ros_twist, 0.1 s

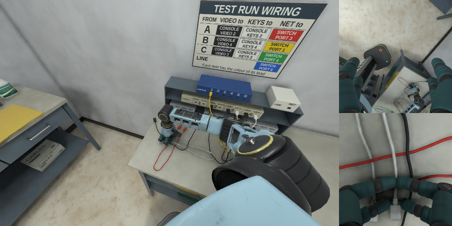R 446 -310 -6, -9 -2 -100, -17 98 0, 0, tips 19 -6 111, 19 8 111, -19 15 108, -19 -15 108. L 500 278 574, 0 0 -100, 91 -43 0, 112, tips 19 66 131, 19 -66 131, -19 -66 131, -19 66 131. Base. Head -38 45. Camera 117 -50 647, 56 -44 -71, -62 -79 0

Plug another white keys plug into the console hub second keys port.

right_twist: {linear: {x: 0.000, y: 0.000, z: 0.000}, angular: {x: 0.00, y: 0.00, z: 0.00}}
right_gripper: {position: 0.000}
right_thumb: {thumb_x: 0.000, thumb_y: -0.004, thumb_z: -0.012}
right_index: {index_x: 0.000, index_y: -0.001, index_z: -0.013}
right_middle: {middle_x: 0.000, middle_y: -0.023, middle_z: -0.005}
right_ring: {ring_x: 0.000, ring_y: 0.018, ring_z: -0.008}
left_twist: {linear: {x: 0.000, y: 0.000, z: 0.000}, angular: {x: 0.00, y: 0.00, z: 0.00}}
left_gripper: {position: 0.112}
left_thumb: {thumb_x: 0.000, thumb_y: 0.000, thumb_z: 0.000}
left_index: {index_x: 0.000, index_y: 0.000, index_z: 0.000}
left_middle: {middle_x: 0.000, middle_y: 0.000, middle_z: 0.000}
left_ring: {ring_x: 0.000, ring_y: 0.000, ring_z: 0.000}
cmd_vel: {linear: {x: 0.000, y: 0.000}, angular: {z: 0.00}}
head: {pan: 0.00, tilt: 0.00}
